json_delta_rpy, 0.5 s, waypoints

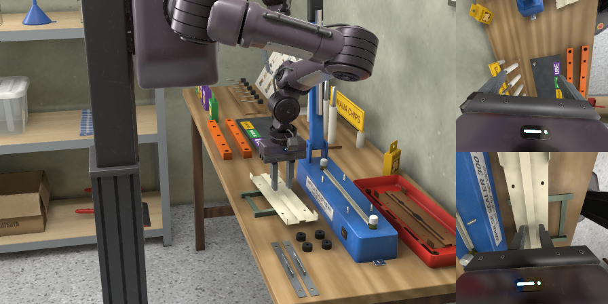R 304 -21 53, 0 0 -100, -100 -8 0, 28. L 411 304 281, 19 -11 -98, -94 27 -22, 110. Base. Camera -105 -1372 726, 18 91 -38, 98 -20 -1

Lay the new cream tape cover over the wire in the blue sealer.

{"right": {"position": {"x": 0.3, "y": 1.4, "z": -25.1}, "rotation": {"roll": -0.1, "pitch": 0.1, "yaw": 0.5}}, "left": {"position": {"x": 0.2, "y": 0.1, "z": -0.2}}, "base": {"forward": -0.2, "left": 0.0, "turn_left": 0.0}}
